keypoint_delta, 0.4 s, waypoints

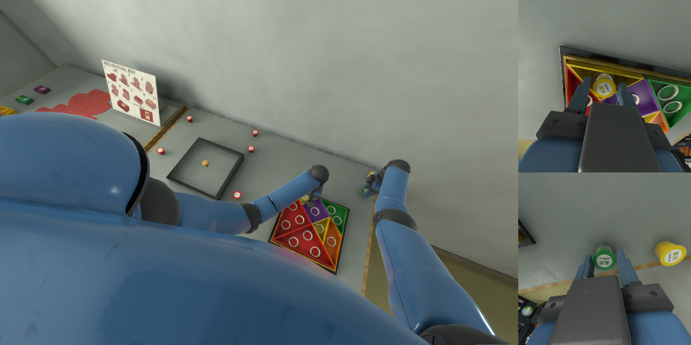R 552 815 353, -1 100 0, 48 0 88, 44. L 228 803 318, 0 100 -1, 92 0 -40, 50. Base. Camera 850, 0 87 49, 100 0 0

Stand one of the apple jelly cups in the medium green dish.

R499501500503499505497500494 L500500500500500500500500500 B500500500
